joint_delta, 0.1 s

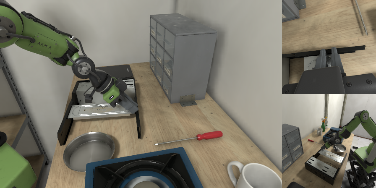R joints -62 45 31 99 43 0 20, 231 508 938, 47 44 -76, 68 -74 0, 13. Torso joints 192. Camera 563 84 1335, -48 69 -54, 83 56 -2

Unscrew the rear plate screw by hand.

R451525489442577552571500
